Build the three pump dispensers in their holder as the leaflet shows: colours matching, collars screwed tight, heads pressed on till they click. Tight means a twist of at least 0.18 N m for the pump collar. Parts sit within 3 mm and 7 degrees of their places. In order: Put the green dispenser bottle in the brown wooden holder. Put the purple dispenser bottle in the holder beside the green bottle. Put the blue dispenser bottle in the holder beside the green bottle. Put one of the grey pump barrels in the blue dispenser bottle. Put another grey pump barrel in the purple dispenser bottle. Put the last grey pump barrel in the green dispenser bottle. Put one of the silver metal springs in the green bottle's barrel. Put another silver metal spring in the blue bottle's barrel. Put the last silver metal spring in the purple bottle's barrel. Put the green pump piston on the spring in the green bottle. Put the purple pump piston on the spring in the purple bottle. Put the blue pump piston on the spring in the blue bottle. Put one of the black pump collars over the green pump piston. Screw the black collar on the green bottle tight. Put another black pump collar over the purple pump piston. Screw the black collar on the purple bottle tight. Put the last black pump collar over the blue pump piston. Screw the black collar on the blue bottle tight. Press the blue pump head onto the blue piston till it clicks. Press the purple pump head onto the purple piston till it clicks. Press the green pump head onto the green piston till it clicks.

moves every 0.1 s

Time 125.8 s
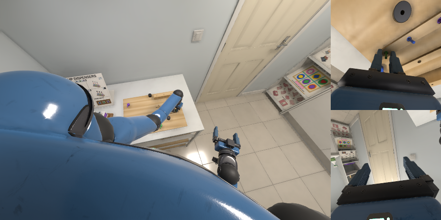C561 R584649298535534587407500537094e535634172 L523720370500600500416500555021e481638306

hold
hold
hold
hold
hold
L500487500
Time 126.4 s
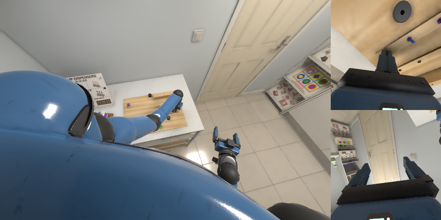C561 R584649298535534587407500537094e535634172 L523719370500600500416500555005e481638306

L498474500
L492466499500498500500
L482464498500495500500
L467473496500491500500
L453484495500488500500
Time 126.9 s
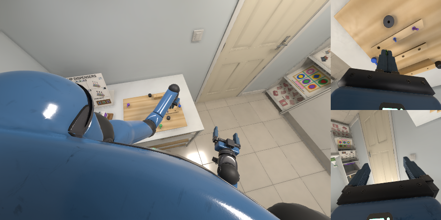C561 R584649298535534587407500537094e535634172 L512703369501600500411500546005e475643300

L447490494499487501500
L446491494499486501500
L446491494500486501500
L446492494500487501500
L447491495500487500500
